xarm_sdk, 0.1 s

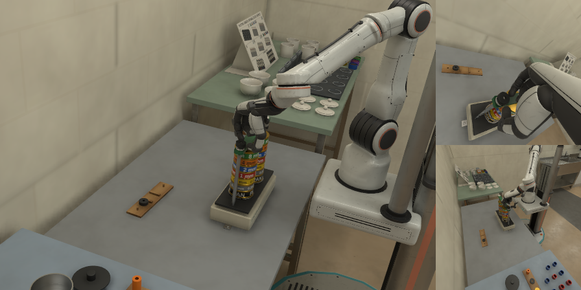R 408 201 1020, 4 -4 -100, 77 -64 5, 15, tips 24 41 154, 24 93 157, 9 62 105, -14 57 93, -30 55 84. Base. Camera 60 1488 1688, 29 -84 -45, -93 -37 9
arm.set_servo_cartesian([408.4, 201.3, 1019.6, 176.8, 0.1, 50.0])
arm.set_gripper_position(94)
arm.move_thumb(24.2, 41.0, 154.5)
arm.move_index(24.2, 93.3, 156.8)
arm.move_middle(8.9, 61.5, 105.0)
arm.move_ring(-14.4, 56.7, 93.4)
arm.move_little(-30.3, 55.0, 84.1)
base.move(0.0, 0.0, 0.0)

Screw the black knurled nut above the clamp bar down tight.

arm.set_servo_cartesian([425.5, 209.6, 1019.4, 176.8, 0.4, 49.9])
arm.set_gripper_position(93)
arm.move_thumb(24.4, 41.1, 154.2)
arm.move_index(24.2, 92.2, 156.8)
arm.move_middle(8.8, 61.6, 105.2)
arm.move_ring(-14.5, 56.6, 93.4)
arm.move_little(-30.1, 55.3, 83.8)
base.move(-0.1, 0.0, 0.0)
